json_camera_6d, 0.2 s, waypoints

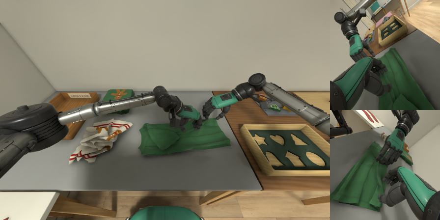R 235 37 542, -9 71 70, -100 -6 -7, 40, tips 15 20 124, 21 74 126, 4 74 125, -13 75 122, -27 77 110. L 112 83 496, 9 71 70, -98 19 -6, 38, tips 15 -20 124, 21 -74 125, 4 -74 125, -12 -74 122, -28 -76 109. Base. Head 0 36. Camera 481, 0 -71 -70
{"right": {"position": [0.235, 0.037, 0.542], "rotation": [0.004, 0.705, -0.709, -0.996, -0.064, -0.069], "gripper": 0.040, "thumb": [0.015, 0.020, 0.124], "index": [0.021, 0.074, 0.126], "middle": [0.004, 0.074, 0.125], "ring": [-0.013, 0.075, 0.122], "little": [-0.027, 0.077, 0.110]}, "left": {"position": [0.112, 0.083, 0.496], "rotation": [0.176, 0.678, -0.714, -0.980, 0.189, -0.061], "gripper": 0.038, "thumb": [0.015, -0.020, 0.124], "index": [0.021, -0.074, 0.125], "middle": [0.004, -0.074, 0.125], "ring": [-0.012, -0.074, 0.122], "little": [-0.028, -0.076, 0.109]}, "base": [0.000, 0.000, 0.000], "head": [-0.001, 0.630]}

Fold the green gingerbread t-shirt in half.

{"right": {"position": [0.239, 0.029, 0.549], "rotation": [0.007, 0.706, -0.708, -0.996, -0.059, -0.068], "gripper": 0.044, "thumb": [0.015, 0.017, 0.124], "index": [0.021, 0.076, 0.126], "middle": [0.004, 0.076, 0.125], "ring": [-0.013, 0.077, 0.122], "little": [-0.027, 0.079, 0.110]}, "left": {"position": [0.142, 0.088, 0.491], "rotation": [0.150, 0.683, -0.715, -0.986, 0.159, -0.055], "gripper": 0.043, "thumb": [0.015, -0.018, 0.124], "index": [0.021, -0.076, 0.125], "middle": [0.004, -0.076, 0.125], "ring": [-0.012, -0.076, 0.122], "little": [-0.028, -0.078, 0.109]}, "base": [0.001, 0.000, 0.000], "head": [-0.001, 0.630]}
